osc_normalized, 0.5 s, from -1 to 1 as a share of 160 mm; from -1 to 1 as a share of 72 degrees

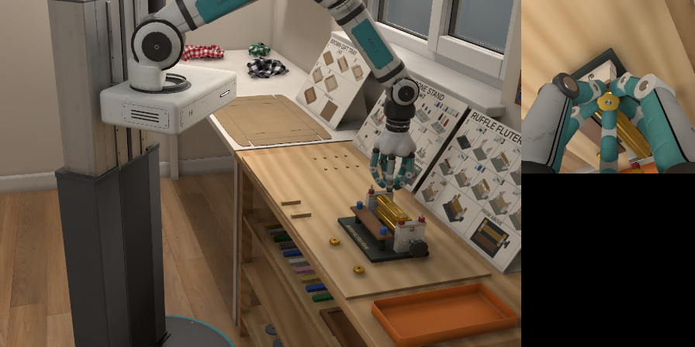R 586 260 122, 0 -1 -100, 64 -76 0, 20, tips 0 -17 146, 17 -7 147, 11 14 146, -10 15 146, -17 -6 146. Base. Camera 838 -1254 792, -35 85 -40, 92 39 3

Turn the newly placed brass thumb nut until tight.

[0.005, -0.001, -0.001, 0.000, -0.004, -0.655, 0.94, 0.000, 0.000, 0.000, 0.005, 0.006, 0.003, 0.001, 0.003, 0.002, -0.013, -0.006, -0.003, 0.000, -0.012, 0.003, 0.000, 0.000, 0.000]
